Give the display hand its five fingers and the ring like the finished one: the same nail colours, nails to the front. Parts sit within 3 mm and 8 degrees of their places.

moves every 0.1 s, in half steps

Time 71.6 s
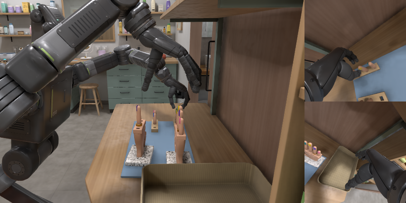C518 R510535385501600499600499495096t515488623i521606624m504606625r487607622l472604602e433533341 L530588508500600500400500493028t515474624i523432625m506432625r490460566l479461559e461534566

L500512500
L499506498
hold
hold
hold
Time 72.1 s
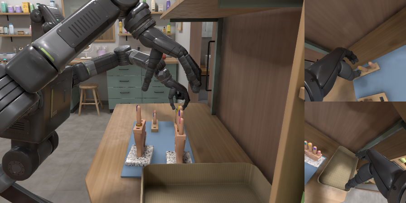C518 R510535385501600499600499495096t515488623i521606624m504606625r487607622l472604602e433533341 L530589508500600500400500493028t515474624i523432625m506432625r490460566l479461559e461535566

L498508496
L498514496
L498524496501500502500
L498530496
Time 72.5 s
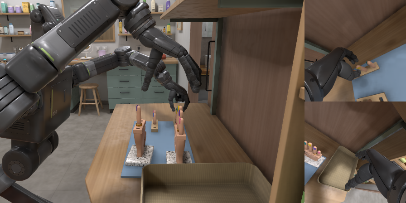C518 R510535385501600499600499495096t515488623i521606624m504606625r487607622l472604602e433533341 L530592508500600500400500493028t515474624i523432625m506432625r490460566l479461559e461536566

L498528496
L498520496
hold
hold
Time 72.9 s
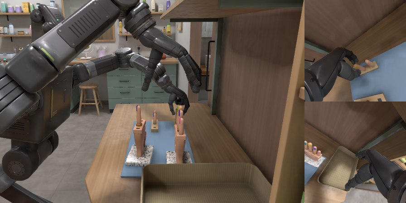C518 R510535385501600499600499495096t515488623i521606624m504606625r487607622l472604602e433533341 L530596508500600500400500493028t515474624i523432625m506432625r490460566l479461559e462538566

hold
Lt500497500i500503500m500502500
Lt500495500i500505500m500505500
Li500505500
Lt500496500i500505500m500505500
Lt500496500i500505500m500505500
